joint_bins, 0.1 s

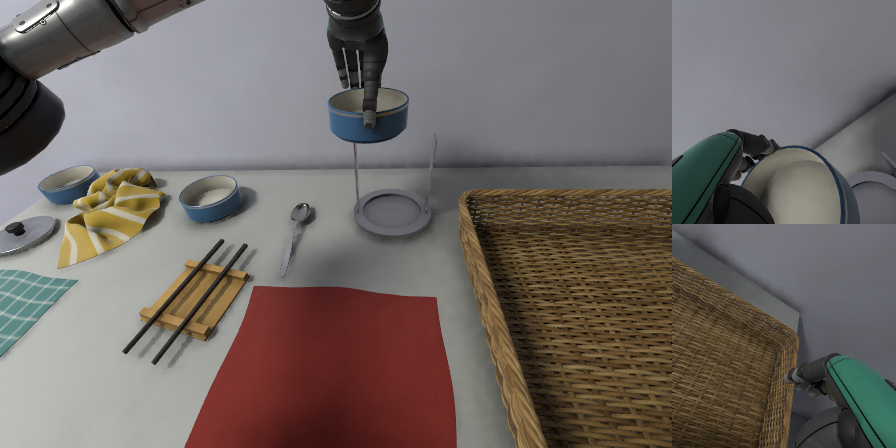R joints 126 100 -67 126 -83 94 -154, 391 -378 242, 0 0 -100, 100 1 0, 96, tips 15 -12 123, 21 106 124, 4 106 125, -13 107 122, -28 104 102. L joints -51 144 87 86 75 -84 61, 647 147 216, 1 0 -100, -98 -21 -1, 96, tips 16 21 119, 21 -111 122, 4 -109 125, -12 -104 122, -28 -101 104. Torso joints 144. Base. Head 20 26. Camera 201 31 370, 70 31 -64, 33 -94 -9

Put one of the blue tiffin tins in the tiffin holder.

128 128 128 128 128 128 128 255 128 128 128 128 128 128 128 128 128 128 128 128 128 128 128 129 123 127 131 128 127 129 255 128 128 128 128 128 128 128 128 128 128 128 128 128 128 128 128 128 128 125 128 128
